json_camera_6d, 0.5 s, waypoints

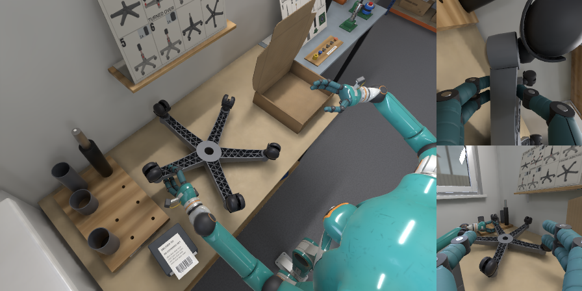R 372 -174 912, -97 10 -22, -19 -85 49, 95, tips 0 -57 146, 12 55 147, -12 55 147. L -174 91 914, -56 -67 48, 32 -71 -63, 28, tips 0 15 144, 12 -29 146, -12 -30 146. Base. Camera 943, 6 -51 -86
{"right": {"position": [0.372, -0.174, 0.912], "rotation": [0.138, -0.523, -0.841, -0.195, -0.847, 0.495], "gripper": 0.095, "thumb": [0.000, -0.057, 0.146], "index": [0.012, 0.055, 0.147], "middle": [-0.012, 0.055, 0.147]}, "left": {"position": [-0.174, 0.091, 0.914], "rotation": [-0.763, 0.203, -0.614, 0.317, -0.710, -0.629], "gripper": 0.028, "thumb": [0.000, 0.015, 0.144], "index": [0.012, -0.029, 0.146], "middle": [-0.012, -0.030, 0.146]}, "base": [0.000, 0.000, 0.000]}

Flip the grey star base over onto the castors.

{"right": {"position": [0.372, -0.174, 0.912], "rotation": [0.138, -0.524, -0.841, -0.193, -0.847, 0.496], "gripper": 0.095, "thumb": [0.000, -0.057, 0.146], "index": [0.012, 0.055, 0.147], "middle": [-0.012, 0.055, 0.147]}, "left": {"position": [-0.147, 0.060, 0.731], "rotation": [-0.426, -0.164, -0.890, 0.641, -0.749, -0.169], "gripper": 0.013, "thumb": [0.000, -0.016, 0.125], "index": [0.012, -0.001, 0.137], "middle": [-0.012, 0.000, 0.136]}, "base": [0.000, 0.000, 0.000]}
